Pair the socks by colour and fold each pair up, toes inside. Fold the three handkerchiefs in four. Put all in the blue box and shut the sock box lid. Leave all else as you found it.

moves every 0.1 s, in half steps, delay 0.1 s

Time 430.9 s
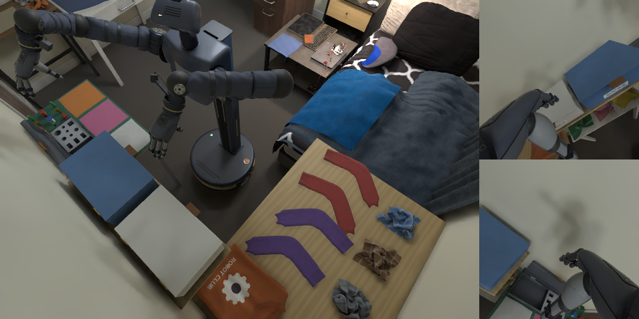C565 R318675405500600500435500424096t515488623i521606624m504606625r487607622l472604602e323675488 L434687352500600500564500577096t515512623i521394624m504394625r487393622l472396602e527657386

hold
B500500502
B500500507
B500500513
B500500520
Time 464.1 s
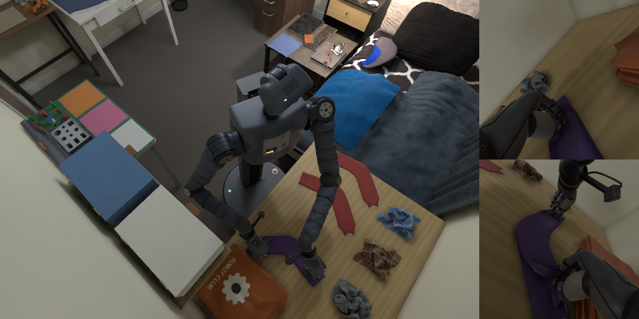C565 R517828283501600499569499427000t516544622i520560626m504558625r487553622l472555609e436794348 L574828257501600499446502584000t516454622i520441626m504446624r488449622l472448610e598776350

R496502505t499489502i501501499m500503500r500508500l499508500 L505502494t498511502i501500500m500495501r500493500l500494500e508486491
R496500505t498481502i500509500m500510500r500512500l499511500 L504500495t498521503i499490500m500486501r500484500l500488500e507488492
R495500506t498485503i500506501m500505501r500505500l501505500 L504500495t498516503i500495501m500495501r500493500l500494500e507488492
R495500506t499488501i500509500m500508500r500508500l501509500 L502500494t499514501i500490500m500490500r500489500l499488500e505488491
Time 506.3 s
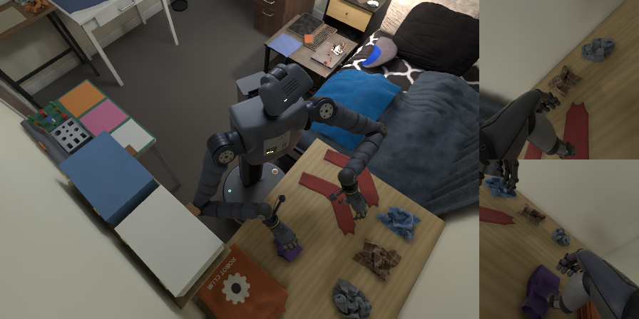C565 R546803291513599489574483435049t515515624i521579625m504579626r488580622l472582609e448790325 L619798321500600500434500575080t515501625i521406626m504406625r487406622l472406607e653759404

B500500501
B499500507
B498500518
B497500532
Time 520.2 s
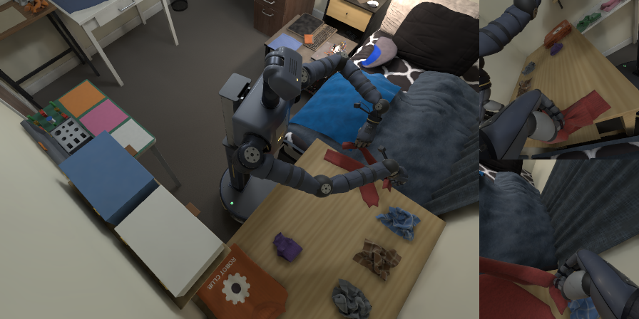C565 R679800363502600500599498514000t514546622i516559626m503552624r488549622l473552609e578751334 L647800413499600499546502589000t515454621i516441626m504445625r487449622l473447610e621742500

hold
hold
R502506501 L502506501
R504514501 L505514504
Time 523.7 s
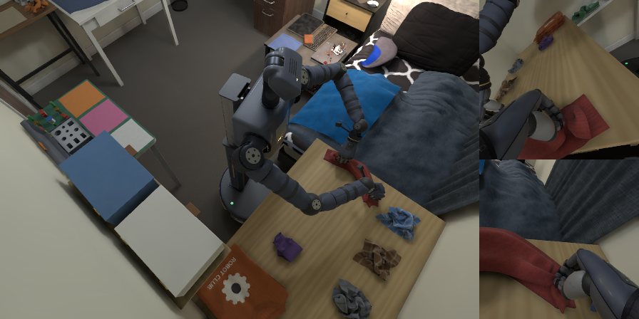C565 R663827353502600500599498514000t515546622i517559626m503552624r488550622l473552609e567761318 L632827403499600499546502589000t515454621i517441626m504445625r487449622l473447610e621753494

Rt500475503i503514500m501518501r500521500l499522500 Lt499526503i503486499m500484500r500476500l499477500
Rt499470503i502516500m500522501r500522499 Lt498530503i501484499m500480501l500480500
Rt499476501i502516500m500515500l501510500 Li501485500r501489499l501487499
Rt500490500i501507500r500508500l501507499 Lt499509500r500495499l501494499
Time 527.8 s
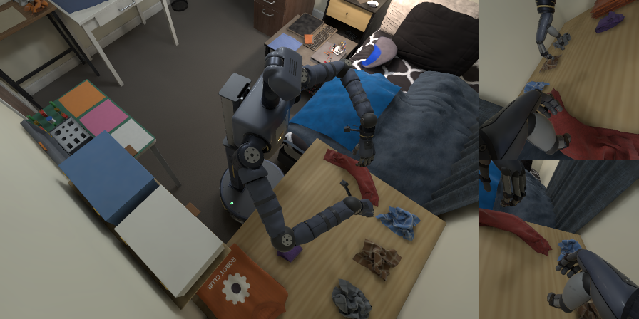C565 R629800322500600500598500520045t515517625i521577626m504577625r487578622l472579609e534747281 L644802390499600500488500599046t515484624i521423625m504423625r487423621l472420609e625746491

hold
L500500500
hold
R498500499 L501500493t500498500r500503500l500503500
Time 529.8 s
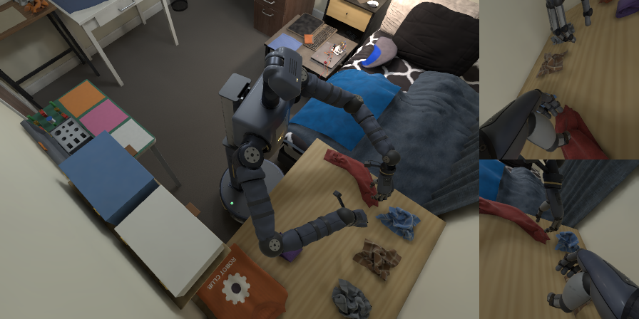C565 R621800311500600500598500521045t515517625i521577626m504577625r487578622l472579609e523745276 L662816349499600507498493600039t515480625i521426626m504426625r487425621l472423609e632755441

R494498492 L506546484
R495498493 L505546488
R497500495 L503542490
L501530493
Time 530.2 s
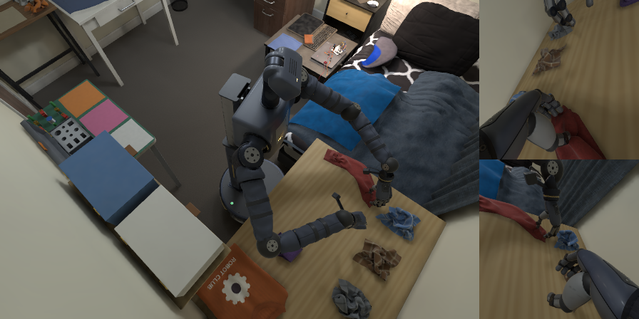C565 R619800309500600500598500521045t515517625i521577626m504577625r487578622l472579609e521744275 L663826345499600507498493600039t515480625i521426626m504426625r487425621l472423609e628759433

R498500499 L500516497
hold
Lm500498501
Li500498500
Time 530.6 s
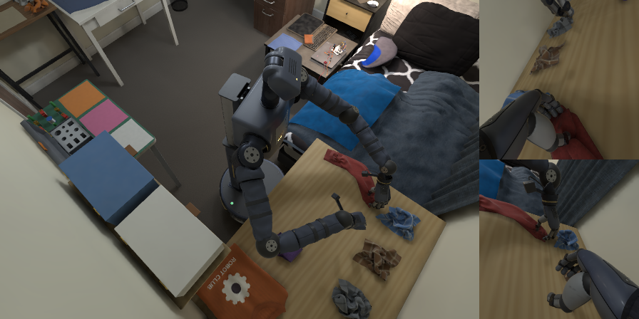C565 R619800309500600500598500521045t515517625i521577626m504577625r487578622l472579609e521744275 L664829344500600506498494600039t515481625i521427625m504427625r487425621l472423609e627761431

Lm499497501
Lt500500499
Lt500496499i500501500m500499500r500506500l500507500
Lt500490498i500505499m500502500r500507500
Lt501482497i500509499m500504500
Lt502478495i499511498m500505499
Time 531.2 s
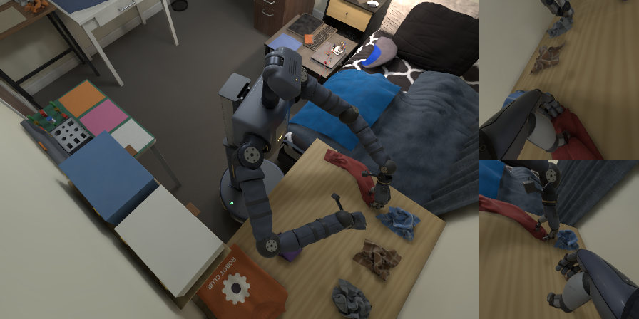C565 R619800309500600500598500521045t515517625i521577626m504577625r487578622l472579609e521744275 L664829344500600506498494600035t515477624i521428625m504428625r487430621l472429609e627761431

Lt502478493i499512497m500507499r500502500l500502500
Lt501487496i500508498m500506499r500504500l500504500
Lt500497499m500504500r500505500l500505500
Lt500500501i500503500r500505500l500504500
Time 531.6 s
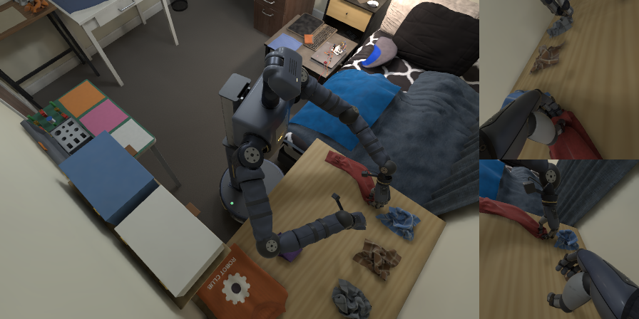C565 R619800308500600500598500521045t515517625i521577626m504577625r487578622l472579609e521744275 L664830344500600506498494600005t517456619i520438623m504435623r487434621l472432609e627761431

Lt500497499i500506499m500503500l500504500
Lt500496499r500502500
Lt501489496i500509498m500504500r500502500
Lt501484493i499512496m500505499r500502500l501502500
Lt502482491i499514495m500506498r500503500
Lt502481491i499515495m500506498l500502500
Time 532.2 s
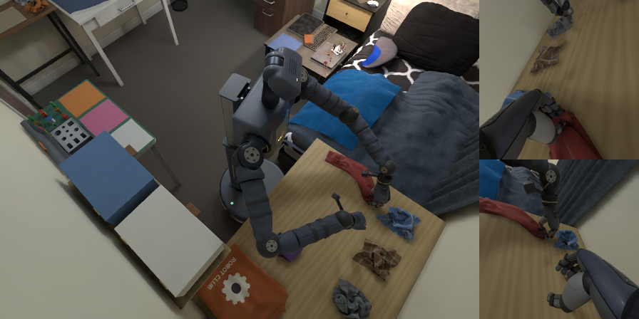C565 R619800309500600500598500521045t515517625i521577626m504577625r487578622l472579609e521744275 L664830344500600506498494600002t517456620i521439624m504440624r487440621l472438609e627761431

Lt502481491r500502500l500502500
Lt502480490i500516494m501506498r500502500l500502500
Lt502479490i500517494r500502500l500502500
Lm501507498r500502500
Ll500501500
Lt502478489i499518493m500508497r500502500l500502500
hold
Li499519493
hold
L500498503r500501500e505490507
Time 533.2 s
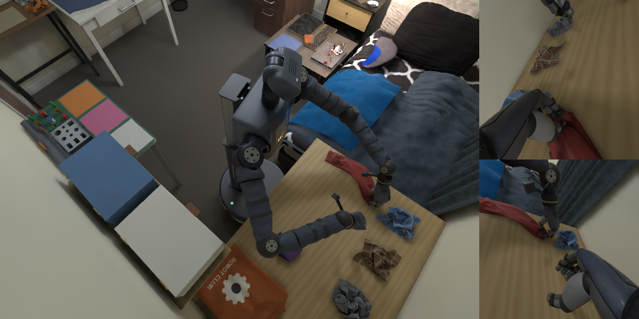C565 R619800309500600500598500521045t515517625i521577626m504577625r487578622l472579609e521744275 L664829344500600506498494600000t517456621i521439625m504442624r487445622l472444609e627761431

L499486507498498499500t502477488m500508497
L499474510496496499500l500501500
L500466513494496500500r500501500
L498464514494496500500i499520492
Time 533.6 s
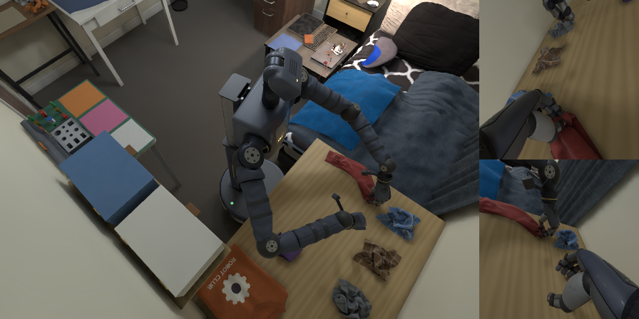C565 R619800308500600500598500521045t515517625i521577626m504577625r487578622l472579609e521744275 L663826345500600504496496600000t517456621i521439625m504442625r487446622l472444609e629759436

L497466516494496500500
L497468519493494499500
L496470523490492499500t502476488m501508496
L493472526490490499500
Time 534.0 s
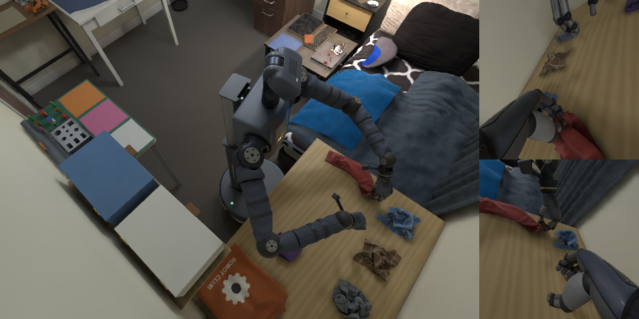C565 R619800308500600500598500521045t515517625i521577626m504577625r487578622l472579609e521744275 L663818349500600499492501600000t517456621i522440625m504442625r487446622l472445609e631758446

L494474529490490499500r500501500
L494478532490492499500m501509496l500501500
L493480533492492501500
L493482533492490501500
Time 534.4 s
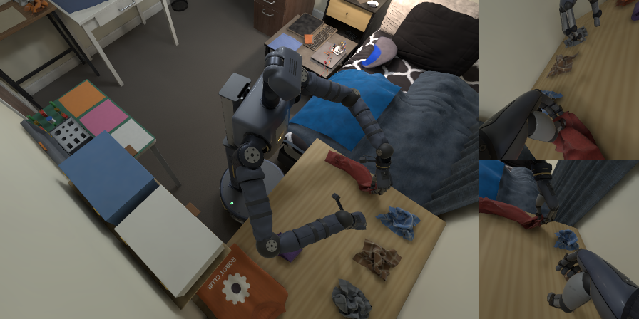C565 R619800309500600500598500521045t515517625i521577626m504577625r487578622l472579609e521744275 L662813354502600492486508599000t517455621i522439626m504442625r487447622l472445609e632757455

L493486533493492499500m500509496
L494492529494494498500
Li498521492
L499498502499500502500
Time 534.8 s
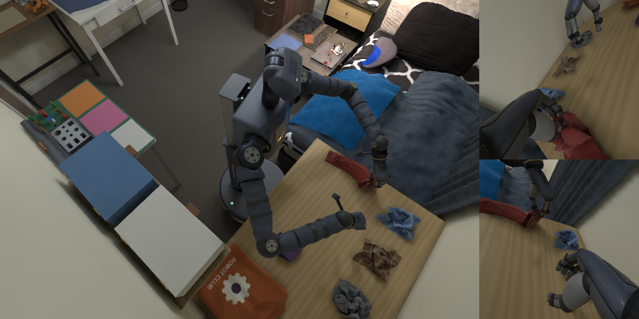C565 R619800309500600500598500521045t515517625i521577626m504577625r487578622l472579609e521744275 L660810361504599486480514597000t517455621i522439626m504442625r487447622l472446609e630757466

hold
R500500500 L500500500r500501500
Lm500509496
hold
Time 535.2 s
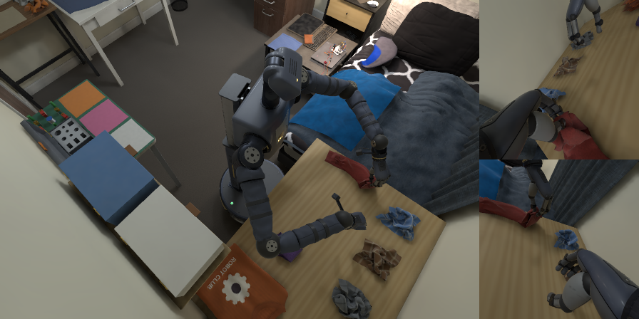C565 R619800308500600500598500521045t515517625i521577626m504577625r487578622l472579609e521744275 L660810361503599486480514597000t517455621i521439626m504442625r487448622l472446609e630757466

hold
L497502510498496499500t502476487m501509496
L495502522496494499500
L490502531493494499500
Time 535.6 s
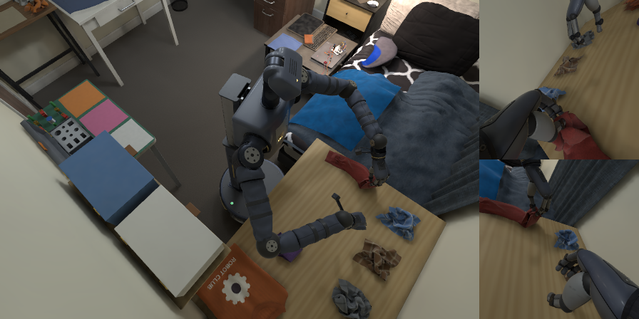C565 R619800308500600500598500521045t515517625i521577626m504577625r487578622l472579609e521744275 L660810363504599485478516596000t517455621i521439626m504443625r487448622l472446609e630757469

L490502536491492498500
L489506538490490497500
L489508538490488497500
L486510538490488497500
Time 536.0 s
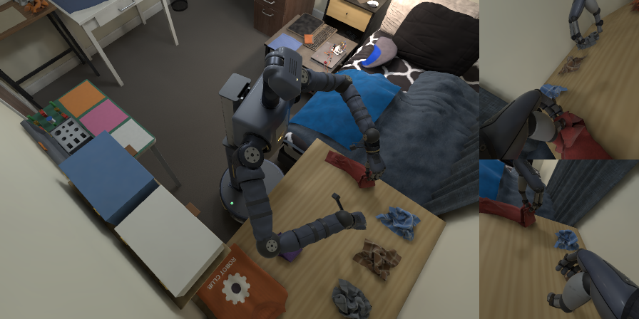C565 R619800309500600500598500521045t515517625i521577626m504577625r487578622l472579609e521744275 L658811370507597479472522593000t517455621i521439626m504443625r487448622l472446609e627758477

L485510539490490497500
L483514538490490497500
L483518535490488497500
L484522534490490497500
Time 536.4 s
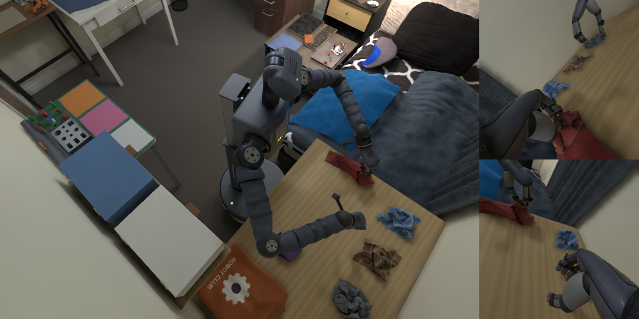C565 R619800309500600500598500521045t515517625i521577626m504577625r487578622l472579609e521744275 L654814379512595471464531588000t517455621i521439626m504443625r487448622l472446609e618762490

L487524531490490497500
L485526527493490496500
L486526525493492496500
L490522521493494496500
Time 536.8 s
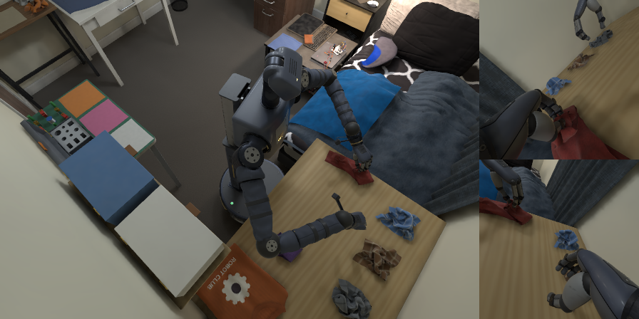C565 R619800309500600500598500521045t515517625i521577626m504577625r487578622l472579609e521744275 L651820385517592466459538583000t517455621i521439626m504443625r487448622l472446609e610767496

L491520516494494498500
L493512508
Ll500501500
hold
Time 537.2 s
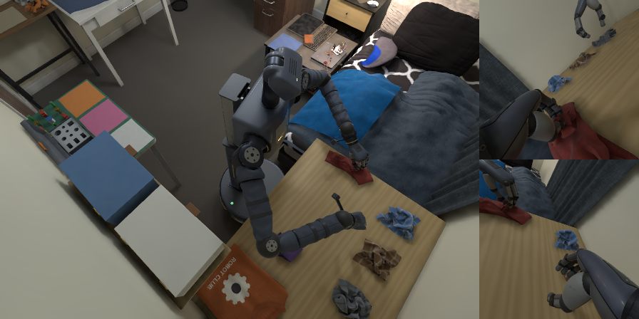C565 R619800309500600500598500521045t515517625i521577626m504577625r487578622l472579609e521744275 L650822387519591464457541581000t517455621i521439626m504443625r487448622l472446609e606770498

hold
L497500503502498501500t502480490i498519493m500508497r500499500l500499500
L496500505t500494497i499509496m500501498r500493500l499493500
L496500505503496500500t499512502i500498499m500493500r500486500l499488500
L496500505504496501500t499518503i501493499m501490500r501489500l500489500
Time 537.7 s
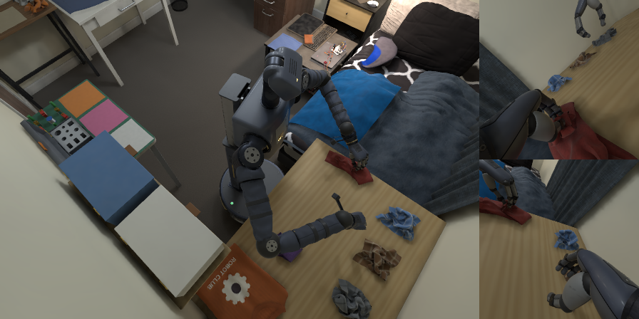C565 R619800309500600500598500521045t515517625i521577626m504577625r487578622l472579609e521744275 L650822388519592465456540581001t516456621i520439626m503441625r487444622l471442609e605771499

L496498505t499519503i500492500m501491500r500491500l500492500
L496498505503496503500t499509501i500497500m500498500r500498500l501496500e502494504
L493498508503494503500t500509500i500492500m500493500r500491500l501490500
L489498509504494501500t500507500m500493500l501491500
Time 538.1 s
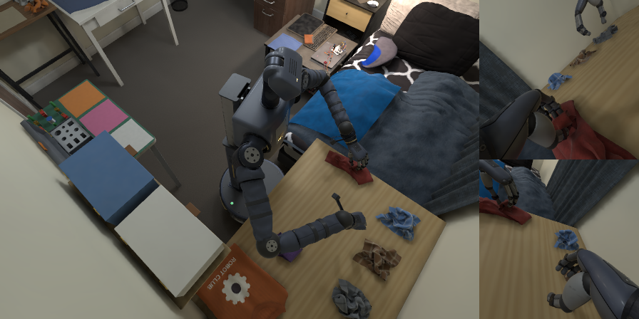C565 R619800309500600500598500521045t515517625i521577626m504577625r487578622l472579609e521744275 L649822389518593468453537580026t515474624i521433625m504433625r487433622l472432609e605770499

L487498512506494502500m500494500
L487496512506494502500
L488496511505494504500
L487496510506494505500t500503500i500497500m500497500r500497500l500497500
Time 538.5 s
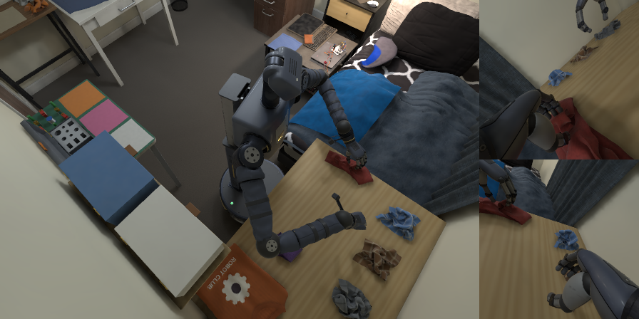C565 R619800309500600500598500521045t515517625i521577626m504577625r487578622l472579609e521744275 L646821392518594472449533579040t515481624i521426625m504426625r488426622l472423609e603771501

L488488511507492504500
L487482512507490504500
L481478513509486508500
L476476516511482509500
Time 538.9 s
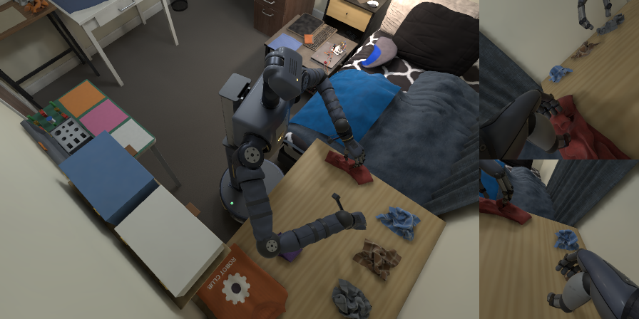C565 R619800309500600500598500521045t515517625i521577626m504577625r487578622l472579609e521744275 L643819394516596478442527577045t515483624i521423625m504423625r488423622l472421609e602770502

L472480521512480510500
L469488524512478510500
L466494524511476509500
L462500526508476509500
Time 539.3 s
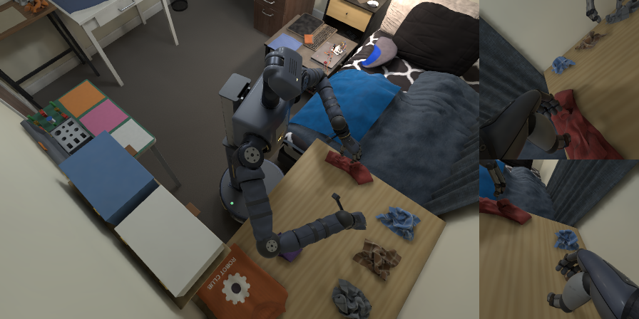C565 R619800309500600500598500521045t515517625i521577626m504577625r487578622l472579609e521744275 L637815400512599488429516568046t515483624i521423625m504423625r488423622l472421609e600772502

L464500527506478508500
L465500525505478507500
L469500521506482505500
L476500516505486504500
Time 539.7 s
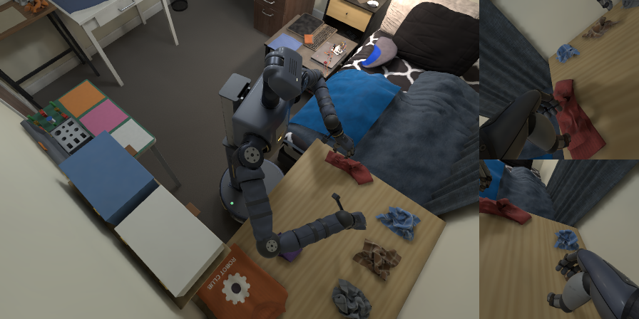C565 R619800309500600500598500521045t515517625i521577626m504577625r487578622l472579609e521744275 L628815405507600494417509555046t515483624i521423625m504423625r488423622l472421609e596774503

L487500510503492503500
hold
hold
L494512498500498500500t500496500i500504500m500504500r500503500l500503500
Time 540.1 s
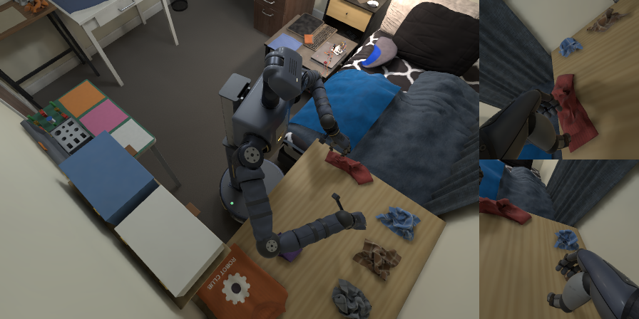C565 R619800309500600500598500521045t515517625i521577626m504577625r487578622l472579609e521744275 L626815407506600496414507551046t515483624i521423625m504423625r488423622l472421609e596775503

L488522495500496500500t501491499m500502500
L487532497500494500500t500497500i500502500m500503500
L491538498500494500500t501492499i500504500m500503500l500501500e487516494
L496540499500496500500t500502500i500501500m500501500e490512497
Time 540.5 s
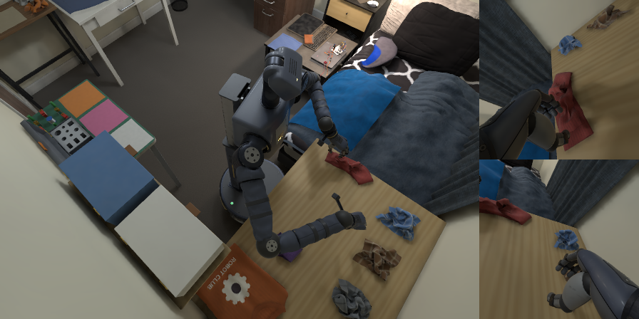C565 R619800309500600500598500521045t515517625i521577626m504577625r487578622l472579609e521744275 L624819407506600496413507549037t515477624i521426625m504426625r488425622l472423609e593778502

L498540499500498500500e489508498
L499536502i500498500e489506498
L499528502t500502501
L500516500
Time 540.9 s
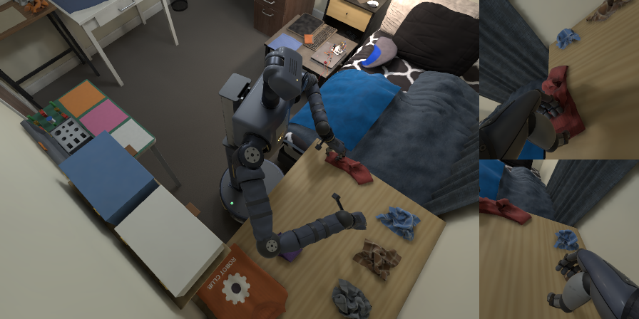C565 R619800309500600500598500521045t515517625i521577626m504577625r487578622l472579609e521744275 L624828406506600497412507547037t515479624i521427625m504427625r488426622l472424609e591780501

hold
Lt500498500i500501500m500501500r500506500l500506500
Lt501489498i500505499m500503499
Lt501496500i500501500m500501500
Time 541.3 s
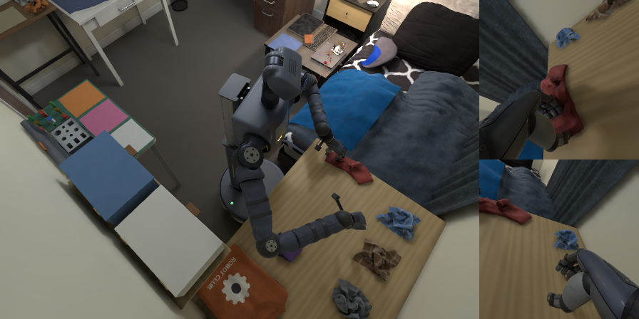C565 R619800309500600500598500521045t515517625i521577626m504577625r487578622l472579609e521744275 L624829406506600497412507547036t515478624i521427625m504427625r488429622l472427609e590780501

Lt501488497i500505499m500503499r500502500
Lt500500501i500500501m500500501r500502500l500501500
Lt501493499i500504500m500503500l500502500
Lt500503501i500499500m500500501
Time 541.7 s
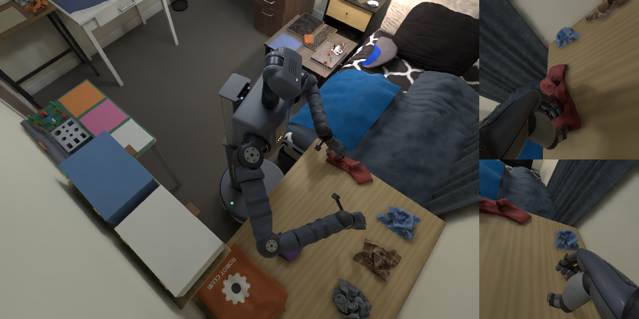C565 R619800309500600500598500521045t515517625i521577626m504577625r487578622l472579609e521744275 L624829406506600496412507547024t515469623i521431625m504429625r488433622l472430609e590780501

L499504502t501492498i500505499m500503499r500502500l500502500
Lt500508502i500500501m500502501r500498500l500498500
Lt500505502i500503501m500504501r500500499l501500500
Lt500495499i500504499m500502499r500502500l500503500
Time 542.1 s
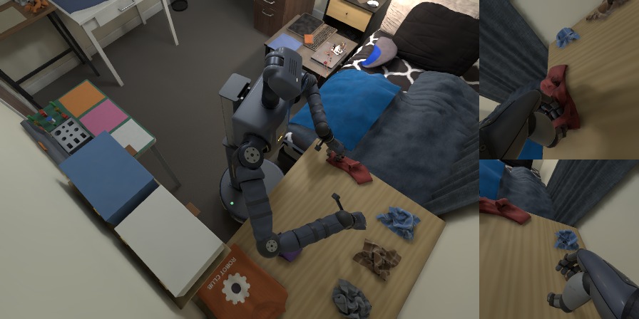C565 R619800309500600500598500521045t515517625i521577626m504577625r487578622l472579609e521744275 L624829406507600496412508547022t515469624i521433625m504432626r488433622l472431609e590780501

Lt502480494i500510497m500506498r500505500l500505500
Li500509497
Lt502481492i500510497m500506498
Lt501488495r500502500l500502500
